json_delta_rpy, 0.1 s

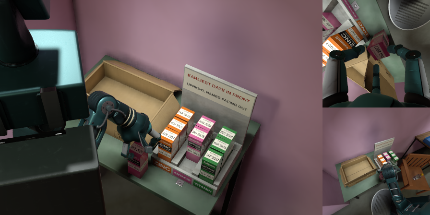R 243 -232 925, 12 -12 -98, 24 97 -9, 62, tips 0 -39 152, 34 20 152, -34 20 152. Camera -524 -100 2002, 63 -17 -76, -22 -98 3

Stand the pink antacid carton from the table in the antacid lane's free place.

{"arm": {"position": {"x": 0.1, "y": -0.1, "z": -6.1}, "rotation": {"roll": 0.0, "pitch": 0.0, "yaw": -0.2}}}
